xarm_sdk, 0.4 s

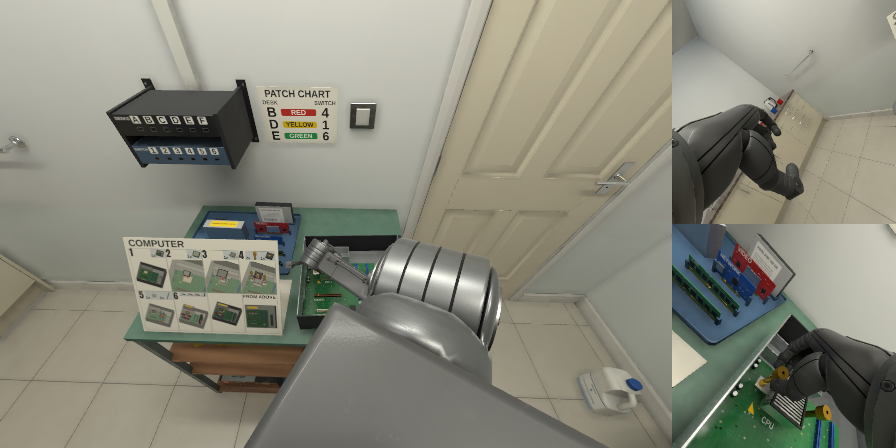R 398 -460 80, 3 -1 -100, 56 -83 2, 11, tips 13 26 104, 20 50 105, 5 50 105, -8 34 48, -18 34 44. L 530 301 377, 41 8 -91, -90 15 -40, 28, tips 13 -11 91, 13 -67 92, 5 -36 62, -8 -34 55, -18 -33 50. Base. Head -60 46. Camera 93 -69 773, 35 -61 -72, -87 -50 0
right.set_servo_cartesian([397.5, -459.6, 80.0, 178.7, -0.9, 34.4])
right.set_gripper_position(121)
right.move_thumb(12.6, 26.3, 104.1)
right.move_index(19.9, 50.4, 105.3)
right.move_middle(4.7, 50.5, 104.6)
right.move_ring(-7.9, 34.4, 48.1)
right.move_little(-17.8, 34.0, 43.7)
left.set_servo_cartesian([530.3, 300.9, 377.5, -156.2, 7.7, -96.0])
left.set_gripper_position(295)
left.move_thumb(13.3, -11.1, 91.0)
left.move_index(12.9, -67.2, 91.8)
left.move_middle(5.4, -36.2, 62.4)
left.move_ring(-8.3, -34.1, 55.2)
left.move_little(-18.0, -32.5, 50.3)
base.move(0.0, 0.0, 0.0)
head.move(-60.2, 45.8)

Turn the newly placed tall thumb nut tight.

right.set_servo_cartesian([396.6, -460.0, 80.6, 179.2, -0.9, 68.7])
right.set_gripper_position(189)
right.move_thumb(12.7, 22.8, 104.5)
right.move_index(20.2, 53.8, 105.5)
right.move_middle(4.7, 54.1, 104.8)
right.move_ring(-7.9, 34.5, 47.8)
right.move_little(-17.6, 34.0, 43.7)
left.set_servo_cartesian([530.1, 301.0, 377.5, -156.3, 7.8, -96.0])
left.set_gripper_position(301)
left.move_thumb(12.5, -10.5, 91.1)
left.move_index(12.7, -67.3, 91.8)
left.move_middle(5.4, -36.2, 62.5)
left.move_little(-17.8, -32.5, 50.4)
base.move(-0.1, -0.1, 0.0)
head.move(-60.1, 45.8)
